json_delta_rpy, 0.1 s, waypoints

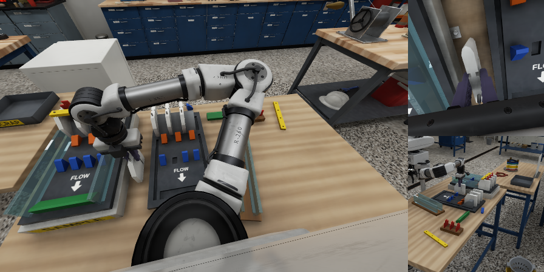R 519 185 93, 0 1 -100, 2 -100 -1, 16. Base. Head -10 52. Camera 245 -14 508, 61 -11 -78, -18 -98 0

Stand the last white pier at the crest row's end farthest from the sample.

{"arm": {"position": {"x": -0.1, "y": 0.0, "z": 13.4}, "grip": 0.00}, "head": {"pan": 0.6, "tilt": -0.1}}
